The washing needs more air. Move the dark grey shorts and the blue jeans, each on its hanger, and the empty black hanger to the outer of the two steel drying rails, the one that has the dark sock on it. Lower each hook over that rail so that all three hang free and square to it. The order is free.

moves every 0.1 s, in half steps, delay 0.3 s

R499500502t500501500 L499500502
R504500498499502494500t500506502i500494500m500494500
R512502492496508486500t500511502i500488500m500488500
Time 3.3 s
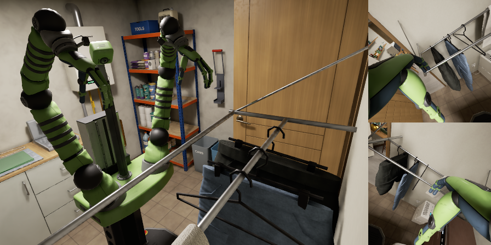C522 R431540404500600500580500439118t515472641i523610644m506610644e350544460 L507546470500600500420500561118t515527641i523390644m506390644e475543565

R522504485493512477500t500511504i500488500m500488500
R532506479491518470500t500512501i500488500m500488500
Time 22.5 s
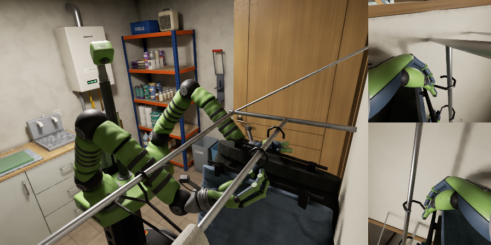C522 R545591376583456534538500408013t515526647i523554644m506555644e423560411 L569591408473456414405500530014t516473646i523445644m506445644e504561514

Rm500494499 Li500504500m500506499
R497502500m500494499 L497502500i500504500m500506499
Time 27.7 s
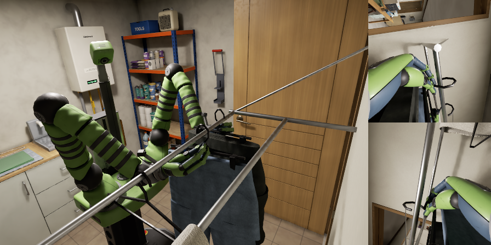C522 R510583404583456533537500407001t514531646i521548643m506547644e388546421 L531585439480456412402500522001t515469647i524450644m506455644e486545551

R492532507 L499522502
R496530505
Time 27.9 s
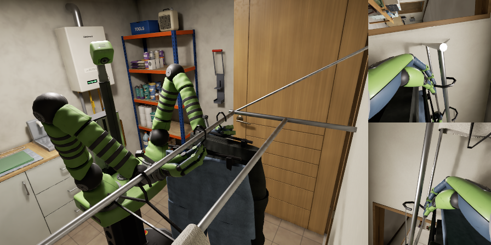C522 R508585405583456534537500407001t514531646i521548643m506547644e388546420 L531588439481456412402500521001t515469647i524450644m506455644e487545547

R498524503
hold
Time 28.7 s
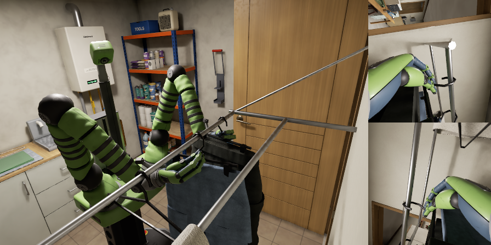C522 R507591406583456534537499407001t515531646i522548643m506547644e393547419 L532591439481456412402500521000t517468647i524449645m507455643e488546544

hold
L499498502
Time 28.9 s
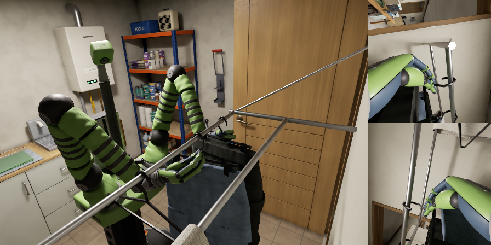C522 R507591406583456534537499407001t515531646i522548643m506546644e393547419 L531591439481456412402500521001t517468647i524449645m507455643e488546544

R499500502t502516499i498488494m500497498 L498500503t503485499i495517492m499499501
Rt501507500i500495498m500499499 Lt501494500i498507497m499500500
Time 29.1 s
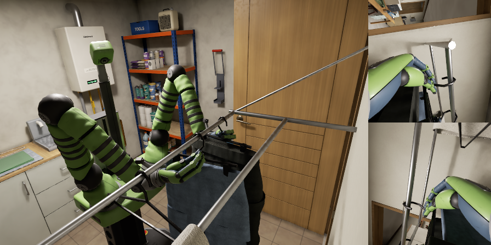C522 R507591406583456534537500407001t515531646i522548643m506546644e392547419 L531591439481456412402500521001t517467647i524449645m507455643e488546544

Rt500499500i500501500m500501500 Lt500501500i501500500m500500499
Rt500499500 Li501499500m501499499
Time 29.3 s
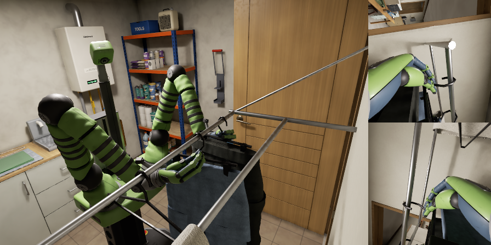C522 R507591406583456534537500407001t515531646i521548643m506547644e393547419 L531591439481456412402500521001t517467647i524449645m507455644e488546544

Rt500498500i499501500m500502500 Lt501501500i500499500m501498500
Rt500498500i500502500m500502500 Lt501502500i500498499m500497500
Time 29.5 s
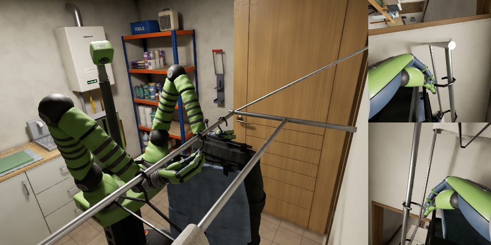C522 R507591406583456534537499407003t515530646i522549643m507547644e393547419 L531591439481456412402500521003t516469647i524448645m506455644e488546544

Rt500497501i500502500m500503500 L499498502t501504500i500497499m500496500
Rt500497500i500502499 Lm500496500
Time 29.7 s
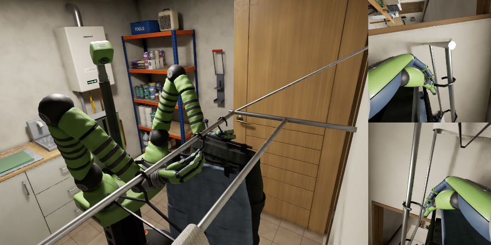C522 R507591406583456534537499407005t515529646i522550643m506548644e393547419 L531591439481456412402500521005t517470647i524446645m507454643e488546544

Ri500501500m500503500 Lt500501500m500496500
Ri500499500m500501500 Lt500498500
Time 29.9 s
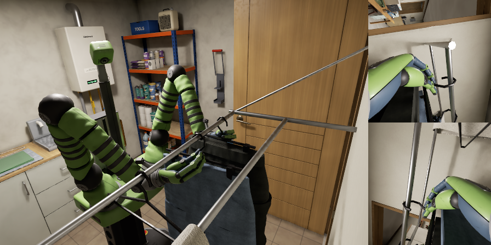C522 R507591406583456534537499407008t515528646i522552643m506550644e393547419 L531591439481456412402500521008t517471647i524445644m507451643e488546544

R496498502t500497500i500501500m500503500 Lt499499500i500499500m499496500
R494496501t500495500i501504500m500506500 L499496504t499503500i499497500m499490501
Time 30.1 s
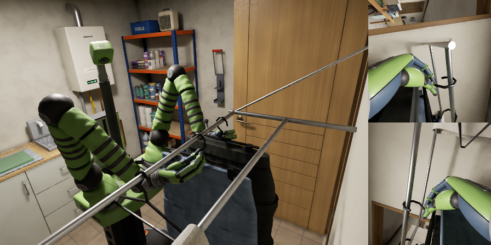C522 R507592406583456534537499407011t515526646i522553643m506551644e393547419 L531591439481456412402500521011t517473647i524444644m507449643e488546544

R493494499t500495500 L501494508t498504500i499498500m499490501
R481494492500502503500t500498500i501504501 L503494522500506500500m498491501
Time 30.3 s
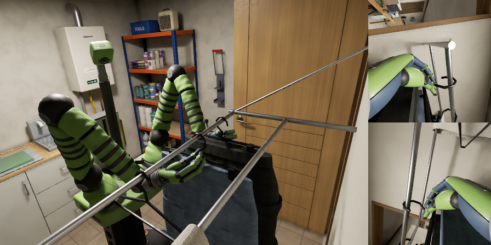C522 R507592406583456534537499407011t515526646i522552643m507552644e393547419 L531591439481456412402501521011t517472647i524443644m507448643e488546544

R466494485502502504500t500501500 L504494537498512496500i500501500m499498500
R449488480505498507500t500502500 L503494554495520493500m500503500
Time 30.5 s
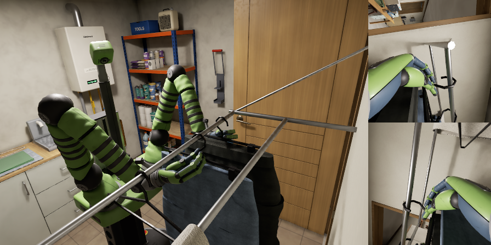C522 R507591405583456534537500407019t515522647i522556643m507557644e392547419 L531591439481456412402500521019t516474647i524441644m506440644e488546545

R441482481508492506500 L499496566495526491500m501504500
R435468489511484512500 L493496573493532489500
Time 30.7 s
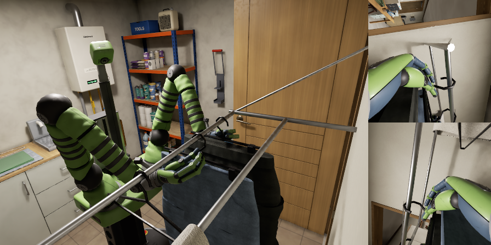C522 R504591404584457533537500407020t515522647i523557644m507558644e389547419 L532590442478456413403501524021t515475647i523441644m505437644e488546547

R430456501514476514500t500499500i500502500m500502500 L485494580494536488500t500502500i500498500m500500499
R424446511518470517500t500493500i500508500m500508500 L479494591493538487500t500508500i500493500m500494500
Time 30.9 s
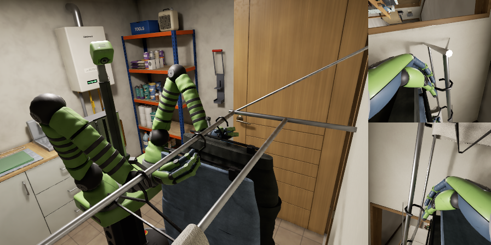C522 R499590402584458533538503408019t515523647i523558644m507558644e382546420 L532590447470455416405504531019t515476647i523442644m506440644e489546550

R421442519518468517500t500487500i500513500m500513500 L476494601492536484500t500513500i500487500m500488500
R419442528516472515500 L476496604492532484500
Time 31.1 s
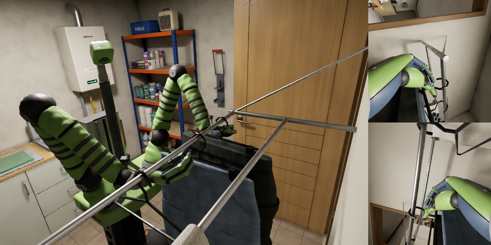C522 R494586402584460537544509411020t515523647i523558644m507558644e370546423 L530590454460455420409508541020t515476647i523442644m506441644e490547553

R421444532514478514500 L478496598494526485500
R435456530510486510500 L483496579494520488500
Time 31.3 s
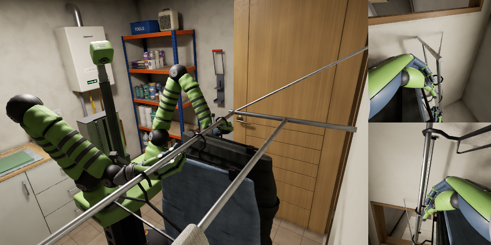C522 R487581403581462544552516416033t515517647i523565644m507565644e356547427 L527589463449455426415513551033t515483647i523435644m506435644e491547557

R453468524508492506500 L488498557495514491500
R476484514 L492498532
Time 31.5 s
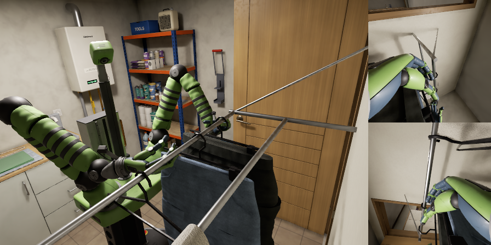C522 R479577406580463548558523421045t515511647i523571644m507571644e343550432 L524589473441457432420518558044t515488647i524429644m506430644e491548560

R489492507502498501500
hold
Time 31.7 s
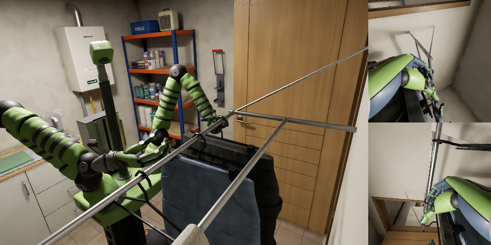C522 R474573408579464549559526424045t515510647i523571644m507571644e335554435 L523589479437458435424521561045t515489647i524429644m506429644e491548562

R499498502
hold
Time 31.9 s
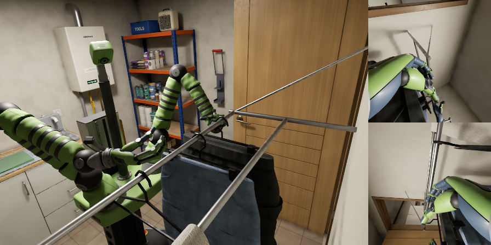C522 R473573409579464549559527424045t515510647i523571644m507571644e332555436 L522589480435458436425522562045t515489647i524429644m506429644e490548563

hold
hold
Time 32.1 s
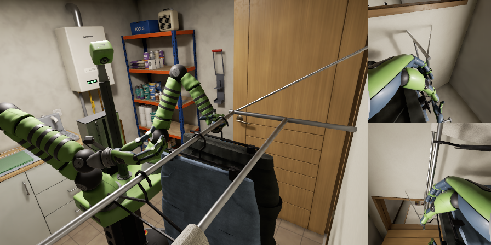C522 R473573409579464549560527424045t515510647i523571644m507571644e332555436 L522589480435458436425522562045t515489647i524429644m506429644e490548563

hold
R499500502 L498500499
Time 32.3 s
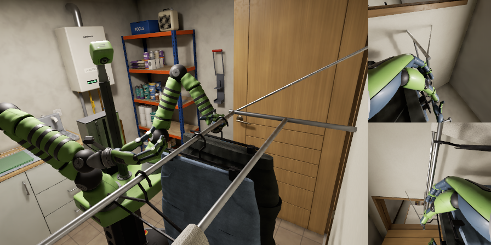C522 R473573409579464549560527424045t515510647i523571644m507571644e332555436 L522589480435458436425522562045t515489647i524429644m506429644e490548563

hold
hold
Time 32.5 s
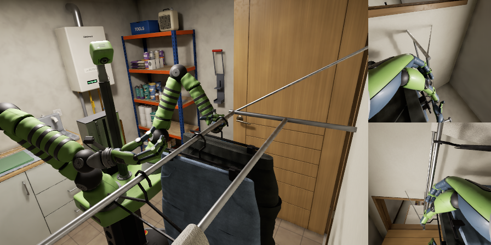C522 R473573409579464549560527424045t515510647i523571644m507571644e332555436 L522589480435458436425522562045t515489647i524429644m506429644e490548563

hold
hold
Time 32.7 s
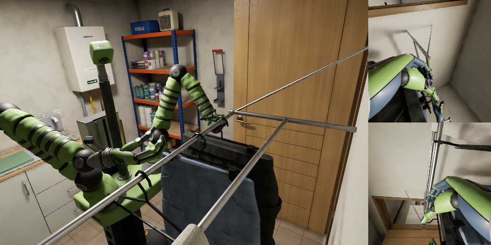C522 R473573409579464550560527424045t515510647i523571644m507571644e332555436 L522589480435458436425522562045t515489647i524429644m506429644e491548563

hold
hold
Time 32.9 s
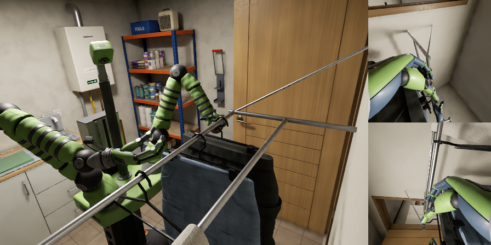C522 R473573409579464549560527424045t515510647i523571644m507571644e332555436 L522589480435458436425522562045t515489647i524429644m506429644e491548562

hold
hold
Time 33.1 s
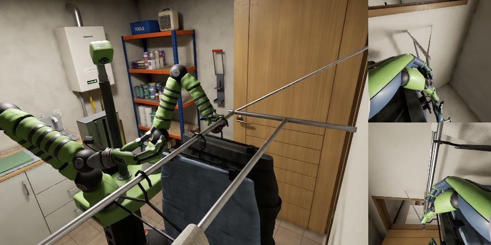C522 R473573409579464549560527424045t515510647i523571644m507571644e332555436 L522589480435458436425522562045t515489647i524429644m506429644e491548562

hold
hold
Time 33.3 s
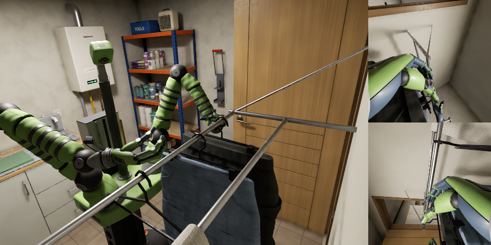C522 R473573409579464550560527424045t515510647i523571644m507571644e332555436 L522589480435458436425522562045t515489647i524429644m506429644e491548562

hold
hold
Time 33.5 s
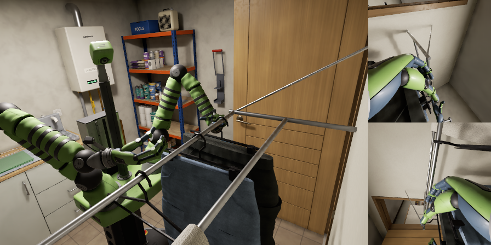C522 R473573409579464550560527424045t515510647i523571644m507571644e332555436 L522589480435458436425522562045t515489647i524429644m506429644e491548562

hold
hold
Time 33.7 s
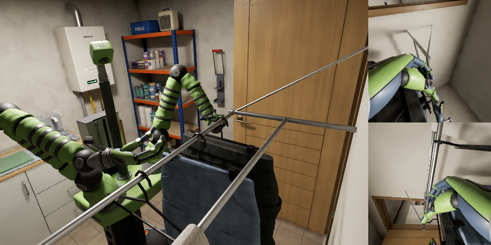C522 R473573409579464550560527424045t515510647i523571644m507571644e332555436 L522589480435458436425522562045t515489647i524429644m506429644e491548562

hold
hold
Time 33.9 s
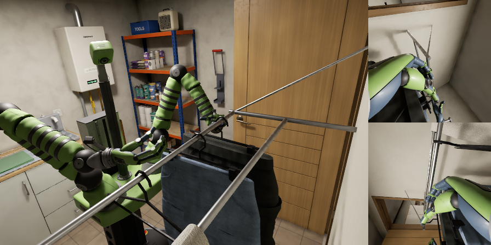C522 R473573409579464550560527424045t515510647i523571644m507571644e332555436 L522589480435458436425522562045t515489647i524429644m506429644e491548562

hold
hold
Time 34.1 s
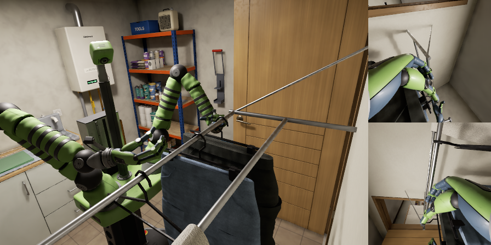C522 R473573409579464550560527424045t515510647i523571644m507571644e332555436 L522589480435458436425522562045t515489647i524429644m506429644e491548562

done
